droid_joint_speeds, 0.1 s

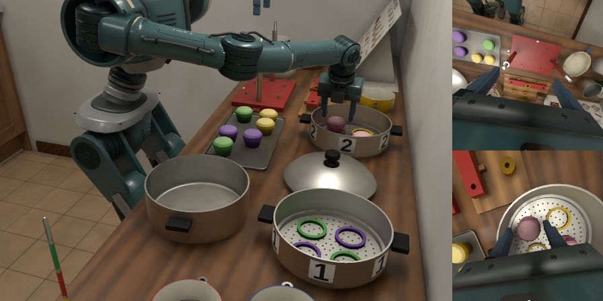R joints 81 -4 -90 48 -86 69 -36, 554 107 59, 2 32 -95, 100 -8 -1, 62. L joints -8 115 38 130 -53 94 -128, 282 281 298, 0 0 -100, 0 100 0, 110. Torso joints 380. Base. Camera 601 -1021 552, -27 83 -49, 95 32 0

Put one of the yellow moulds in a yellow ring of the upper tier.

[0.22, 0.24, -0.06, 0.72, -0.11, 0.05, 0.81, 0.43, 0.00, 0.00, 0.00, 0.00, 0.00, 0.00, 0.00, 0.00, 0.000, 0.000, 0.000, 0.00]
